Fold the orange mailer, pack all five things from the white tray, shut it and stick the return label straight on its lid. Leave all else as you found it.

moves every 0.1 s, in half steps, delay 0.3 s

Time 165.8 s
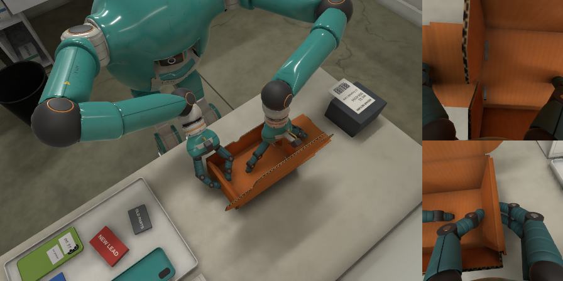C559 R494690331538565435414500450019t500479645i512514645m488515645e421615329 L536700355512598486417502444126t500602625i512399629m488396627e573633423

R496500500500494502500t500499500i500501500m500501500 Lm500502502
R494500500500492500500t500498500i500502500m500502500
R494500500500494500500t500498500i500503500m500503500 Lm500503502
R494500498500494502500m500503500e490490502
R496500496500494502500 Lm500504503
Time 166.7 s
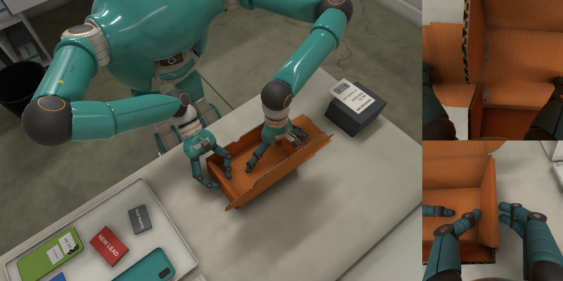C559 R493690331543566438417500444030t500472645i512518646m488519646e417614329 L536700355512598486417502444126t500603625i512399629m488397628e573633423

R519500467498500498500
R519500467498500498500t500503499 Lt500499501m500504503
R517500470t500503499
R517500472498502500500e510500502
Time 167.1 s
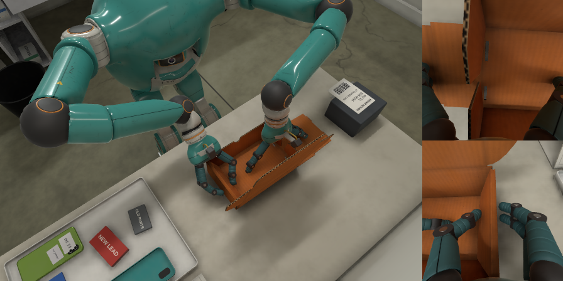C559 R497689326544565437418500443029t500473645i512518646m488519646e416614329 L536700355512598486417502444126t500603625i512399629m488397628e573633423

R511502480e508496502
R504502490498500500500t500503500
hold
Lt500499501
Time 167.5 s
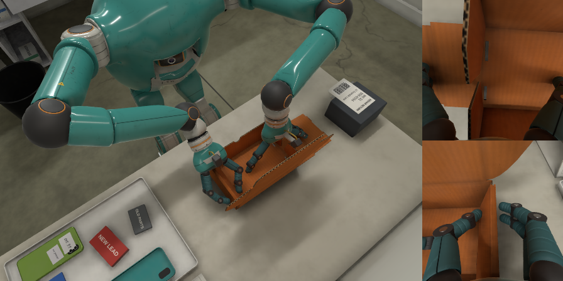C559 R501689320544563436417500444028t500474644i512518646m488519646e417615329 L536700355512598486417502444126t500602625i512399629m488397628e573633423

Rt500499501i500499501m500498501
Rt500504500i500498500m500498500 Lm500505503
Rt500513496i500491497m500491497
Rt500523492i500485494m500485494
Rt500524490i500485494m500485494 Lm500504503
Rt500523490i500485494m500487495 Lt500498501
